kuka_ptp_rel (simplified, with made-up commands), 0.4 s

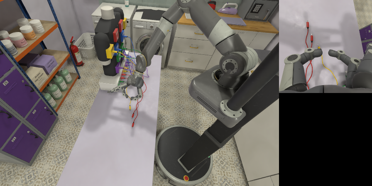R joints 2 61 35 112 16 18 -47, 423 375 106, -20 54 -81, 79 58 19, 16, tips 0 -21 158, 30 124 157, 0 18 160, -30 125 157. Torso joints 960. Base. Camera -99 689 887, 51 -39 -76, -58 -81 3

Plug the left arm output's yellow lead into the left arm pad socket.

PTP_REL {A1 -0.34, A2 8.09, A3 -3.09, A4 -10.54, A5 -8.54, A6 12.95, A7 -7.83}
GRIP(16.0)
